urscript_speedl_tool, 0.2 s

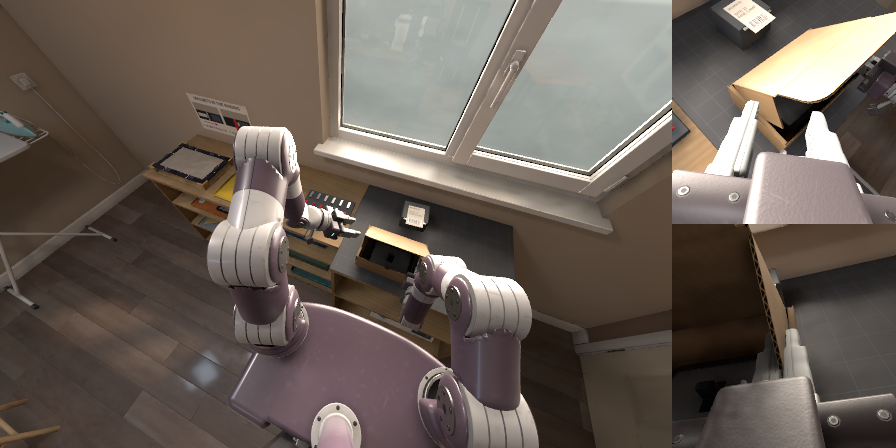R 331 793 377, 40 14 91, 92 2 -40, 6. L 59 635 439, 76 61 22, 25 3 -97, 46. Base. Head 23 54. Camera 900, 0 81 58, 100 0 0

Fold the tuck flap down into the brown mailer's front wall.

speedl(in_tool([-0.001, 0.001, 0.002, 0.00, 0.00, 0.00]), a=5) # right
rq_move(255) # right
speedl(in_tool([0.124, 0.006, 0.056, -0.33, -0.40, 0.44]), a=5) # left
rq_move(106) # left
set_base([0.000, 0.000, 0.00])
set_head([0.00, 0.00])
